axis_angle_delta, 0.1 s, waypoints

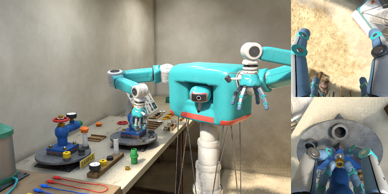R 347 -211 115, -5 -13 -99, 42 -90 10, 26, tips 0 -19 123, 19 0 123, 0 20 123, -19 0 123. L 304 404 328, 0 0 -100, 0 -100 0, 126, tips 0 73 123, 73 0 123, 0 -73 123, -73 0 123. Base. Camera 1462 1021 605, -68 -71 -19, -72 69 -2

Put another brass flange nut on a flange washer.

right position: -0.2 -0.5 -0.3; gripper: 2.3; thumb: 0.0 0.1 0.0; index: 0.0 0.0 0.0; middle: 0.0 -0.3 -0.1; ring: 0.2 0.0 0.0
left position: -0.1 0.1 0.0
base: 0.0 0.0 0.0
